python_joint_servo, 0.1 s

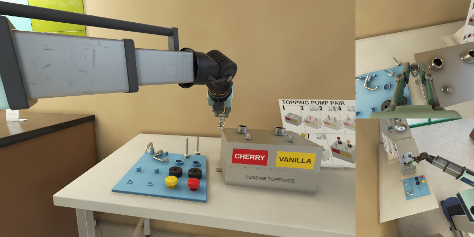R joints -44 94 115 107 35 -52 134, 570 655 1008, 15 78 -60, 98 -19 -1, 23. Torso joints 612. Base. Camera 507 38 1100, -16 97 -19, 99 16 1
arm.servo_j([-0.777, 1.634, 0.115, 0.107, 0.613, -0.907, 2.344])
arm.gripper.move(0.023)
torso.move(0.612)
base.move(0.000, 0.000, 0.000)

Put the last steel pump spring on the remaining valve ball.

arm.servo_j([-0.762, 1.651, 0.137, 0.129, 0.506, -0.853, 2.499])
arm.gripper.move(0.018)
